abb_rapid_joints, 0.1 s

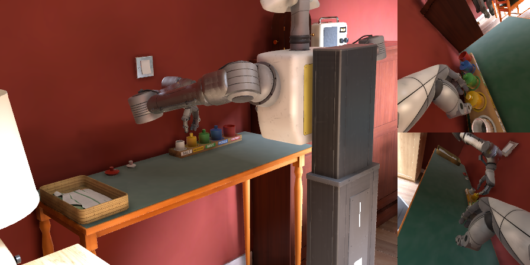R joints 21 96 -28 136 98 -43 -15, 461 -333 146, 0 0 -100, 50 87 0, 28, tips 15 28 134, 25 73 135, 7 73 135, -11 43 71. L joints 69 31 -63 93 75 -58 -9, 676 -51 109, 9 2 -100, -21 98 0, 29, tips 15 -28 134, 26 -74 135, 7 -74 135, -11 -43 71. Torso joints 692. Base. Camera -876 1260 596, 73 -64 -24, -67 -74 -4
T_ROB_R: MoveAbsJ [21.0,96.3,-28.1,136.3,98.1,-43.2,-15.0], vmax, fine, tool0;
T_ROB_R: g_MoveTo 28.3;
T_ROB_R: Set_thumb [14.9,28.5,134.3];
T_ROB_R: Set_index [25.4,73.0,135.1];
T_ROB_R: Set_middle [6.6,73.0,135.2];
T_ROB_R: Set_ring [-10.6,43.2,71.0];
T_ROB_L: MoveAbsJ [68.7,31.5,-62.7,92.7,74.9,-57.7,-8.9], vmax, fine, tool0;
T_ROB_L: g_MoveTo 29.4;
T_ROB_L: Set_thumb [14.8,-28.0,134.2];
T_ROB_L: Set_index [25.8,-73.6,135.2];
T_ROB_L: Set_middle [7.1,-73.5,134.9];
T_ROB_L: Set_ring [-10.7,-43.4,71.0];
Set_torso [692.1];
Set_base [0.0,0.0,0.0];

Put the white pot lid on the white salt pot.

T_ROB_R: MoveAbsJ [21.0,96.3,-28.1,136.3,98.0,-43.3,-14.9], vmax, fine, tool0;
T_ROB_R: Set_thumb [15.1,28.6,134.3];
T_ROB_R: Set_index [26.1,73.7,135.1];
T_ROB_R: Set_middle [6.6,72.9,135.2];
T_ROB_R: Set_ring [-10.6,43.1,71.0];
T_ROB_L: MoveAbsJ [67.3,36.4,-61.0,96.5,77.9,-58.5,-12.4], vmax, fine, tool0;
T_ROB_L: g_MoveTo 31.3;
T_ROB_L: Set_thumb [15.1,-27.6,134.2];
T_ROB_L: Set_index [25.8,-73.7,135.2];
T_ROB_L: Set_middle [7.1,-74.5,134.9];
T_ROB_L: Set_ring [-10.8,-43.9,70.4];
Set_base [0.0,0.1,0.0];
